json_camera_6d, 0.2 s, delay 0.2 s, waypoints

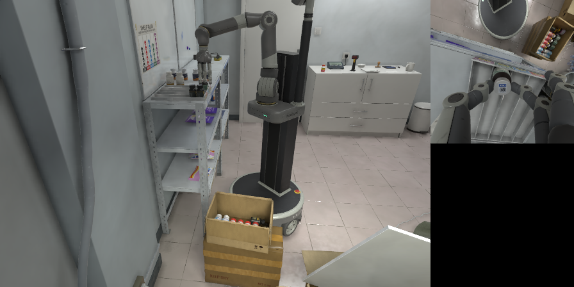R -71 -422 1706, 1 92 40, 11 39 -91, 30, tips 0 -28 176, 30 95 176, 0 26 178, -30 95 176. Base. Camera 1577, -3 -89 -46
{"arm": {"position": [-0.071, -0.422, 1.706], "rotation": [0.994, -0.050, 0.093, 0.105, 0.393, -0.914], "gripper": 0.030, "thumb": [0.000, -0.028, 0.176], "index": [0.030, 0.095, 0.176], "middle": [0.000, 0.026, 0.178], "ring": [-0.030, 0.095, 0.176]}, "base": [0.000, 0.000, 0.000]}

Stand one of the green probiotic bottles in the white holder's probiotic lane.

{"arm": {"position": [-0.072, -0.423, 1.706], "rotation": [0.994, -0.050, 0.092, 0.105, 0.394, -0.913], "gripper": 0.037, "thumb": [0.000, -0.032, 0.176], "index": [0.030, 0.095, 0.176], "middle": [0.000, 0.030, 0.178], "ring": [-0.030, 0.095, 0.176]}, "base": [0.000, 0.000, -0.001]}
